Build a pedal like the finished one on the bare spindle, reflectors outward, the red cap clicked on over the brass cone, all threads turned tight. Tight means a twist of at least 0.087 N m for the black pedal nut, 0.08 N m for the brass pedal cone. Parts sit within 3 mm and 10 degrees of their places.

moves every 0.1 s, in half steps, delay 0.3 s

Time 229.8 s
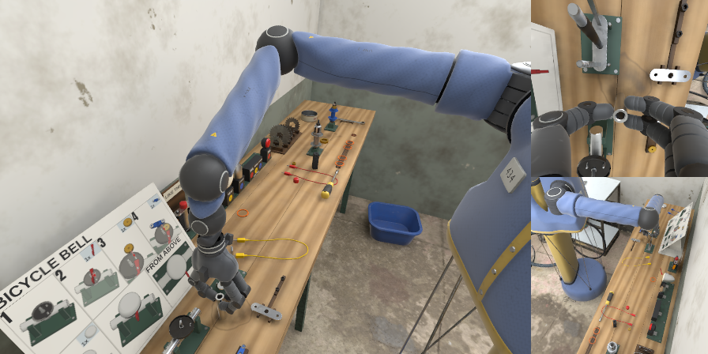C533 R475672372505600498592495460013t500480659i515515660m485516660e509541465

Rt500510493i500493495m500490494
Rt500509496i500494497
Rt500510496i500493498m500489495
hold
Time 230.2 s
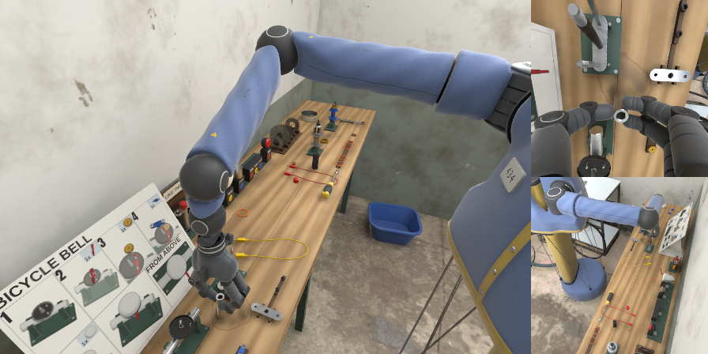C533 R475672372505600498592495460009t500482657i515512659m485515660e509541465

Rm500488494
R502492498
R502468498t500508496i500495498m500489494e502476498
R502440498
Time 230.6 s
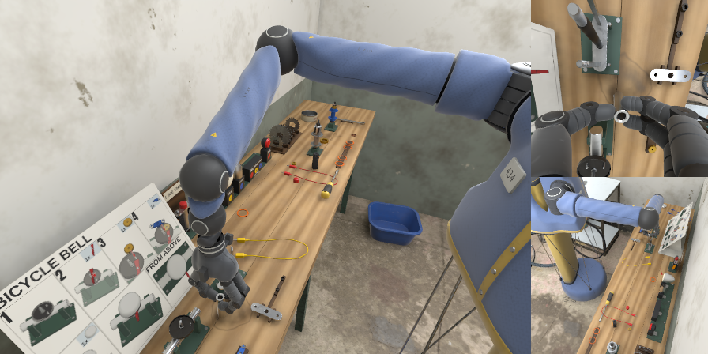C533 R475672372505600498592495460008t500483658i515511659m485515660e509541465

R502412498
R504398502t500509496
R503392514t500510495i500494497m500488493
R502402532m500487493e528436526
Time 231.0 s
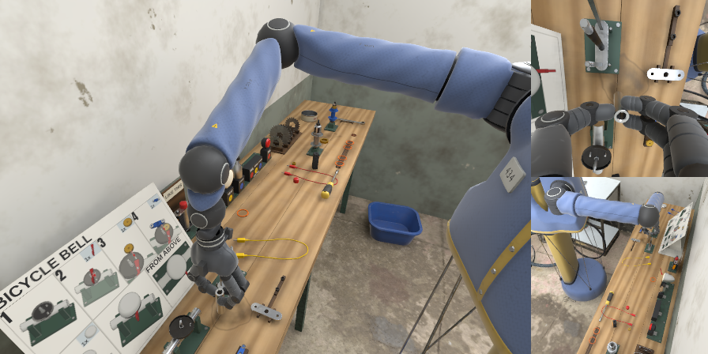C533 R475666372504600498592495460007t500483658i515511659m485515661e510536465

R502430560e540418538
R503460582e545440551
R503482582t500509495e542478560
R502496572e531500548
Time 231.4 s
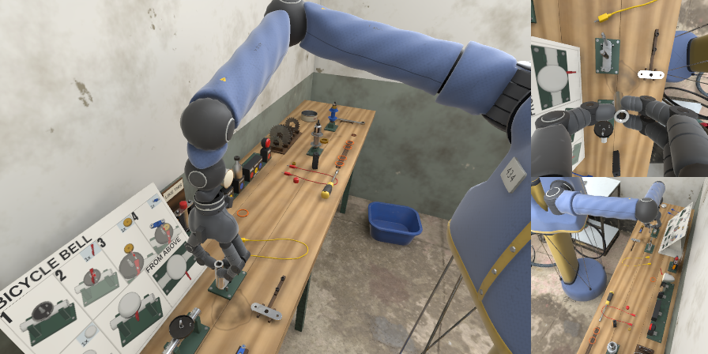C533 R475646374504600498592495460007t500483658i515511659m485515661e515522471

R501498552e522504535
R500496532t500506497i500497499m500490494e515502523
R503498514
hold
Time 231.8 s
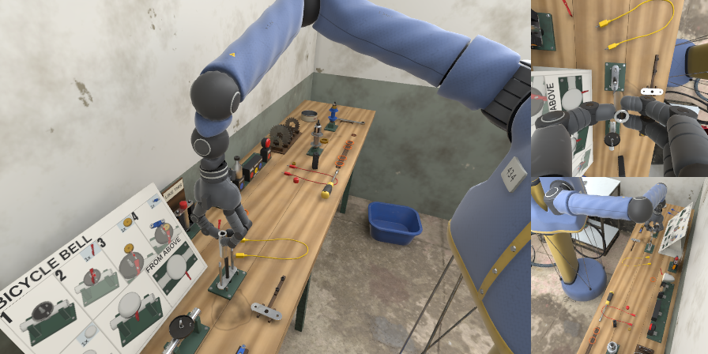C533 R475639394505600497592495460007t500483658i515511659m485515661e525514482

hold
hold
hold
hold
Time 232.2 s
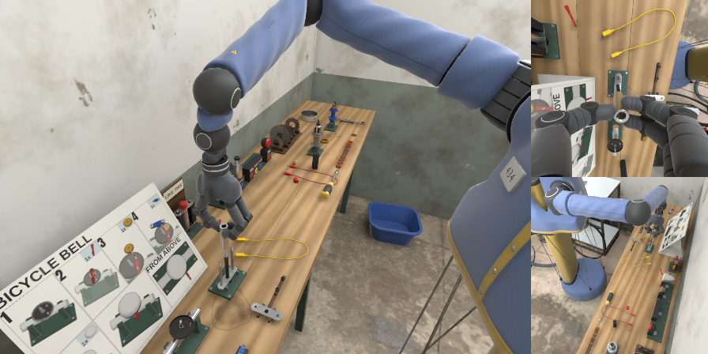C533 R475639398505600498592495460008t500483658i515511659m485515661e527513486

hold
R502500498498500500500
R502506500494500498500
R502506500492500499500
R502504500494500500500
R502500498496500500500
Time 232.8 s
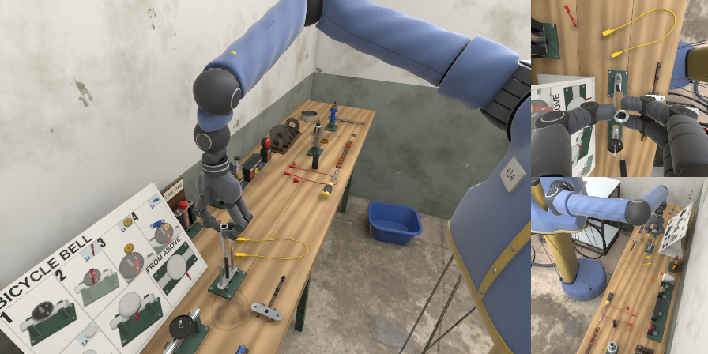C533 R475639398505600497592495460008t500483658i515511659m485515661e527514486

hold
hold
R502498498
R504502498
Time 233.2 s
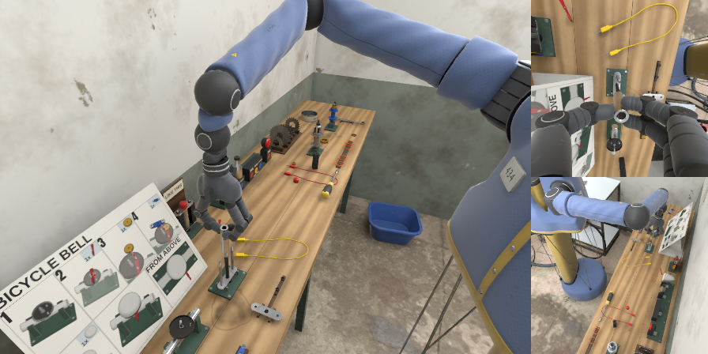C533 R475641399505600492592492461008t500483658i515511659m485515661e529516489

R504506498
R502508498
R502508498
R502506498t500505498i500498499m500489493
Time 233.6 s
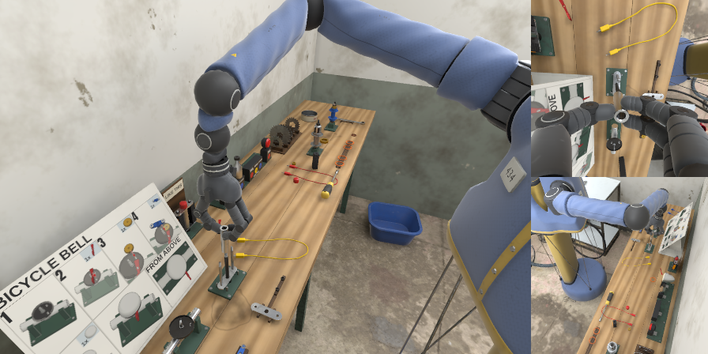C533 R476641399505600492592492461008t500483658i515511659m485515661e529517490

R502506498
R502506496
R502506496
R502506498
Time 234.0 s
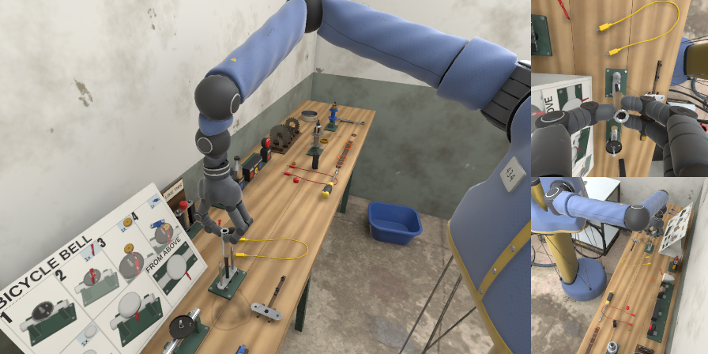C533 R476644399506600492592492461008t500483658i515511659m485515661e528518490

R502508498
R502508498
R502506498
R502506498
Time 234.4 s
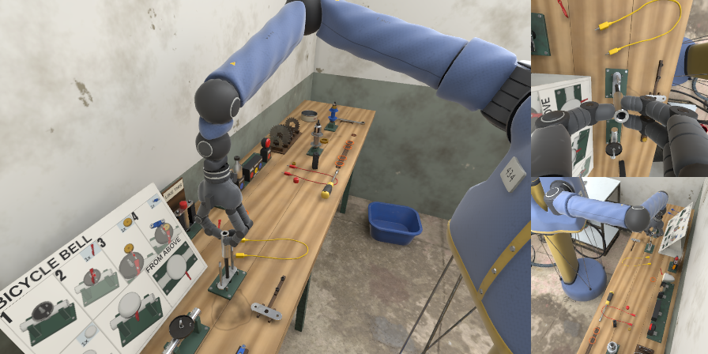C533 R476646399506600492592492461008t500483658i515511659m485515660e528520489

R502506498
R502504498
hold
hold
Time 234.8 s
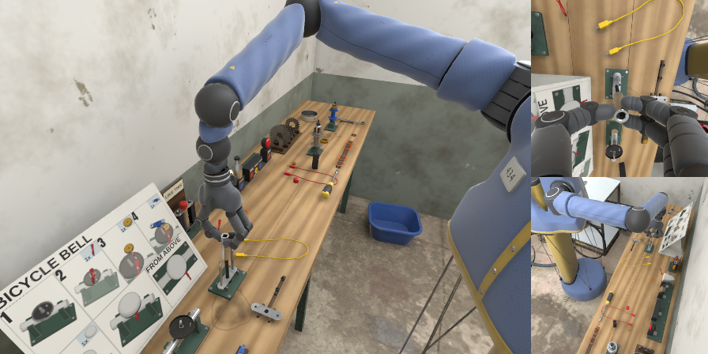C533 R476648399506600492592492461008t500483658i515511659m485515660e527521489

hold
R502522498
R502550498t500506498m500488492e488530493
R500564498
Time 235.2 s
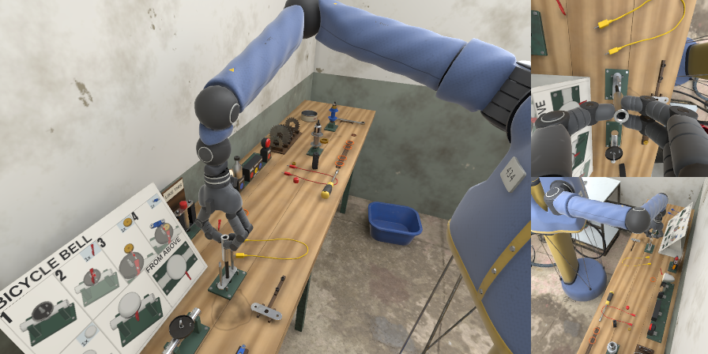C533 R476649399506600492592492461008t500483658i515511659m485515660e527522489

R500562498t500507497i500497499
R502550500t500508496i500496499m500487491
R502534502t500509496i500495498m500485490
R502516502
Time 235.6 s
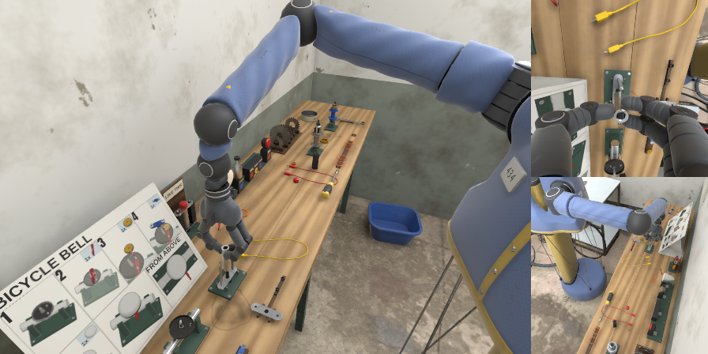C533 R476660398506600492592491461008t500483658i515511659m485515660e525527488

Rm500486490
hold
hold
R502498498
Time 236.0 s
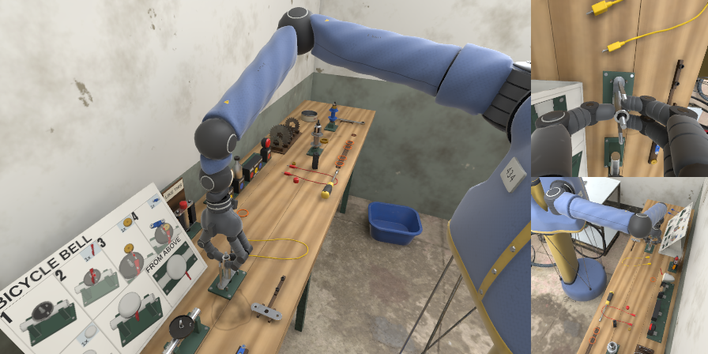C533 R476667398506600492592492461008t500483658i515511659m485515660e523532488

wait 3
Rt500505498i500497499m500491494
R502496502t500501500i500499500m500498499
Rt500499500i500501500m500501500
Rt500497500i500503500m500502500
Rm500502500
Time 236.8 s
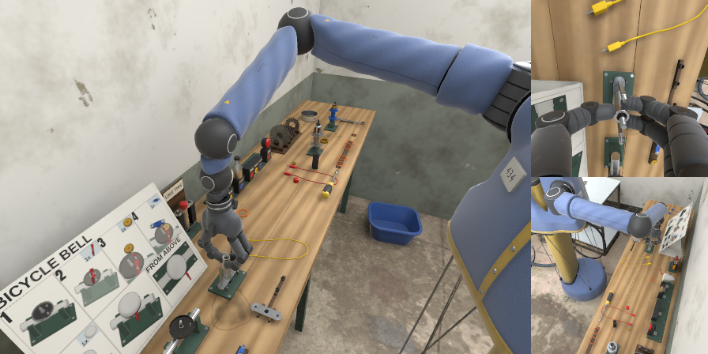C533 R476667398505600492592492461008t500483658i515511659m485516660e523533487

hold
Rt500500499
Rt500501500m500500499
hold
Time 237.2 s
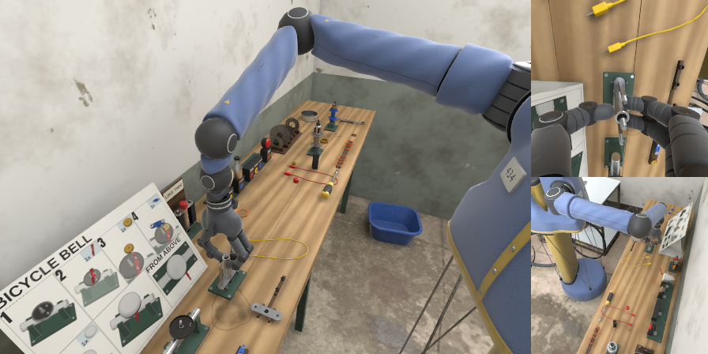C533 R476667399505600492592492461012t500481658i515513659m485518661e523533488

hold
Rm500499499
hold
hold
